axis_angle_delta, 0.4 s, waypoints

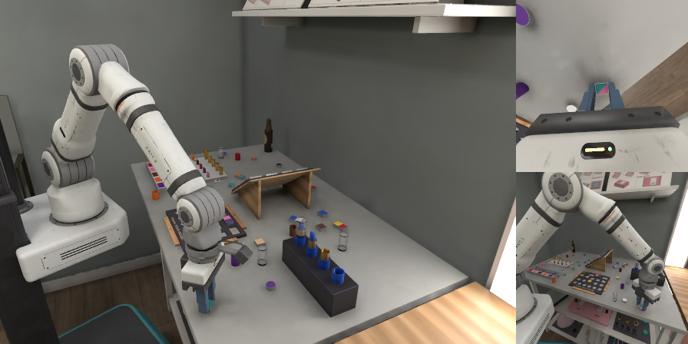R 122 -573 18, 0 0 -100, -86 -51 0, 23. Base. Camera -196 -1058 567, 63 66 -40, 72 -69 1

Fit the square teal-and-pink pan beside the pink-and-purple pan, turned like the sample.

position: 2.4 2.8 4.1; rotation: -0.03 -0.03 1.00 5.1; gripper: 2.0
base: 0.0 0.0 0.0
